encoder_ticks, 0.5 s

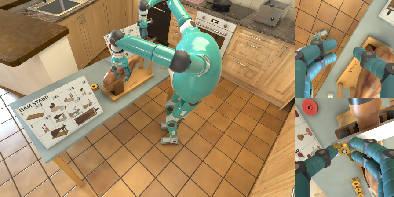R joints 126 78 -97 116 -61 85 120, 376 -217 1120, 0 1 -100, -47 88 0, 18, tips 0 -19 146, 12 16 147, -12 17 147. L joints 135 77 -115 87 -57 92 11, 457 333 1169, -2 -1 -100, 96 -29 -2, 24, tips 0 21 146, 12 -20 146, -12 -20 146. Torso joints 484. Base. Camera 309 1025 1788, 0 -66 -75, -100 -5 5
3481,2936,940,3364,1357,3015,3417,18,0,-19,146,12,16,147,-12,17,147,3580,2928,736,3040,1404,3090,2177,24,0,21,146,12,-20,146,-12,-20,146,484,0,0,2048

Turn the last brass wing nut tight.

3512,2934,921,3357,1372,3019,3596,17,0,-18,145,12,17,146,-12,16,147,3583,2929,737,3042,1403,3091,2178,24,0,21,146,12,-20,147,-12,-20,146,484,0,0,2048
